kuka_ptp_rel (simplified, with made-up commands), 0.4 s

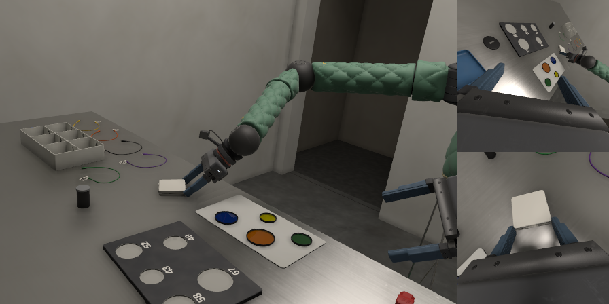R joints 84 32 -100 93 37 -60 -101, 961 -81 17, 72 2 -69, 3 -100 0, 74. L joints -9 66 21 132 -104 54 31, 640 431 210, 74 -44 -50, -25 -88 41, 110. Torso joints 586. Camera 1005 981 539, -13 -92 -36, -99 11 9

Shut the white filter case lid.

R: PTP_REL {A1 0.06, A2 -0.09, A3 0.00, A4 -0.08, A5 0.20, A6 -0.09, A7 -0.13}
R: GRIP(89.9)
